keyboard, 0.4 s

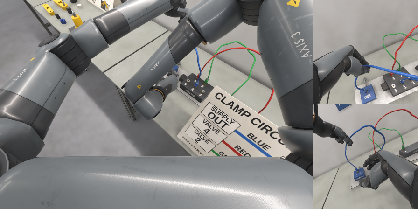R 27 437 384, -23 49 84, 96 0 27, 42, tips 16 18 124, 26 76 125, 6 76 125, -13 40 67. L 139 363 540, 26 94 -22, -69 2 -72, 0, tips 16 -43 124, 24 -51 125, 6 -46 124, -14 -43 57. Base. Head 0 62. Camera 620, 0 88 47, 100 0 0

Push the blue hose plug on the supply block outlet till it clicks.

L> d18 w14 q12
